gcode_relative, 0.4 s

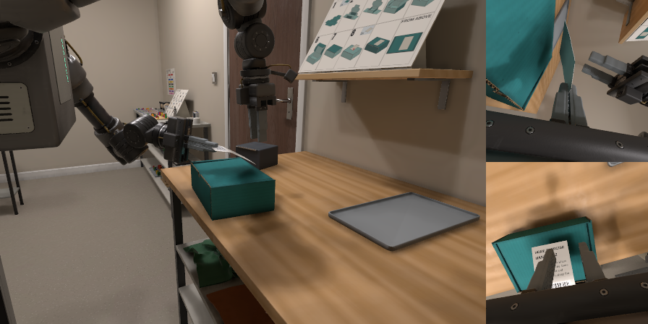R 532 -88 178, 7 -1 -100, -8 -100 0, 36. L 433 -31 146, 70 -70 -14, 18 -2 98, 0. Base. Camera 200 -706 297, 41 87 -26, 90 -43 0

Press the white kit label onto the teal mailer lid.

T1 G91 G1 X-4.8 Y13.8 Z-15.1
T2 G91 G1 X-1.0 Y-1.4 Z-17.8 A0.0 B0.0 C0.5 S0.1
